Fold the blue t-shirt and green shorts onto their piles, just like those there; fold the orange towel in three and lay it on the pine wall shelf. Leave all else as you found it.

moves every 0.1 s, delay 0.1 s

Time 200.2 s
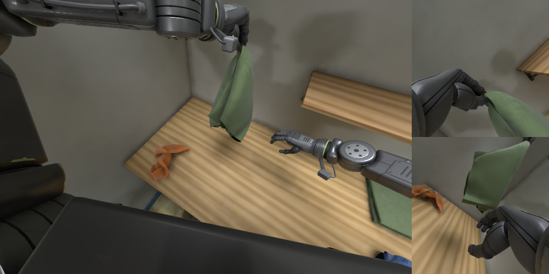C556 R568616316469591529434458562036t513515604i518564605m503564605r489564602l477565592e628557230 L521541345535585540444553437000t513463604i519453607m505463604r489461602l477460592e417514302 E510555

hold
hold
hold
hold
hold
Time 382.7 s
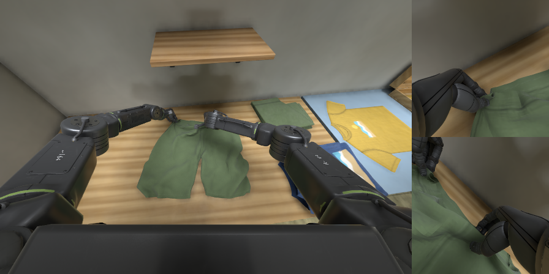C556 R501654376499599514487486598019t513521604i518552606m503554605r489556602l477559592e561589302 L454658386538592497504495400000t515468605i518458606m503461604r490462602l477460591e419579301 E500555

Rt500504500i500494500m500495500r500496500l500495500
Rt500504500i500493500m500495500r500496500l500495500
Rt500504500i500493499m500495500r500496500l500494500
Rt500504500i500493498m500495500r500496500l500494500
Rt500504500m500495500r500496500l500494500
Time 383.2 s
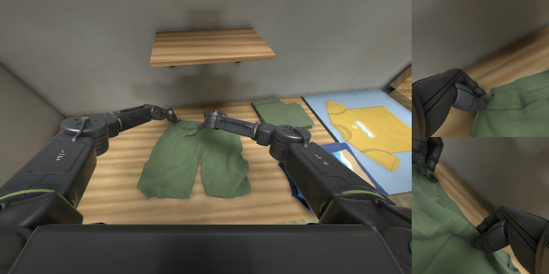C556 R501654376499599514487486598005t513527604i518543606m503547605r489550602l477551592e561589302 L454658386538592497504495400000t515468605i518458606m503461604r490462602l477460591e419579301 E500555

Rt500505500m500495500r500495500l500494500
Rt500506500m500494500r500495500l500494500
Rt500507499r500495500l500495500
Rt500508499r500495500
Rt501510497m501497498r500495500
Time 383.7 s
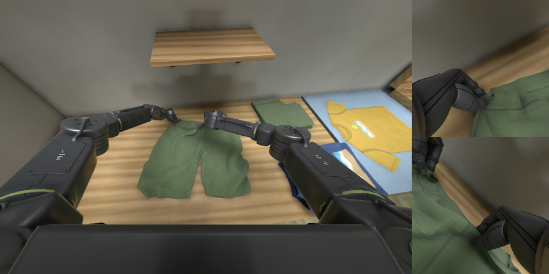C556 R501654376499599514487486598000t512529606i518542605m503540606r489543602l476542592e561589302 L454658386538592497504495400000t515468605i518458606m503461604r490462602l477460591e419579301 E500555

Rt502520492i499491496m501494496
Rt503529487i498486494m501491495
Rt504530486i497485493m501490495
Ri497485493
Ri497485493
